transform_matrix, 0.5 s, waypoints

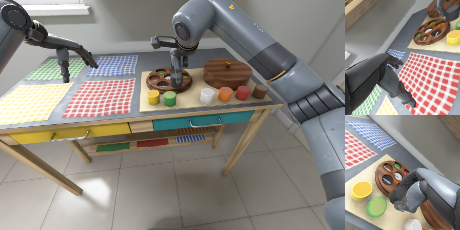R 612 -18 881, -1 -1 -100, 99 13 -1, 42, tips 17 16 124, 26 76 125, 6 74 125, -14 43 56. L 602 331 905, 0 0 -100, -91 42 0, 96, tips 17 13 122, 29 -106 123, 6 -107 125, -18 -107 121. Base. Head 0 45. Camera 132 0 1153, 71 0 -71, 0 -100 0
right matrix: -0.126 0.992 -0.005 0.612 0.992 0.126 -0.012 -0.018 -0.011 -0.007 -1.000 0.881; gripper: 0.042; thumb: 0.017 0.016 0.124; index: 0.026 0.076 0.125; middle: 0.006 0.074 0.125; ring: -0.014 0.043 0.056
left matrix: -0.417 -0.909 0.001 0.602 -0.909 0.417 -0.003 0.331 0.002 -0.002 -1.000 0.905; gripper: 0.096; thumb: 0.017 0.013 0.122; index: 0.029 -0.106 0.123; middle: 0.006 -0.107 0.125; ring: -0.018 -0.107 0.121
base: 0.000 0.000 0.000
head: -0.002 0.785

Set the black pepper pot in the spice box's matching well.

right matrix: -0.126 0.992 0.002 0.657 0.992 0.126 -0.009 0.035 -0.009 0.001 -1.000 0.873; gripper: 0.028; thumb: 0.019 0.033 0.121; index: 0.025 0.067 0.124; middle: 0.006 0.066 0.123; ring: -0.013 0.043 0.056
left matrix: -0.417 -0.909 0.002 0.601 -0.909 0.417 -0.004 0.331 0.003 -0.003 -1.000 0.906
head: 0.000 0.785
